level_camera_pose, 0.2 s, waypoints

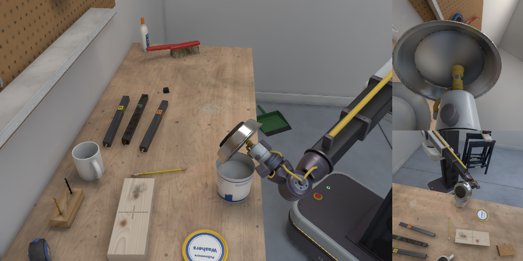R 112 536 639, -71 -42 57, 51 -86 0, 0. Camera 746, 0 64 77, 100 0 0
R528634410429458557551414500000

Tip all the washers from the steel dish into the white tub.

R529634409432450555557418495000
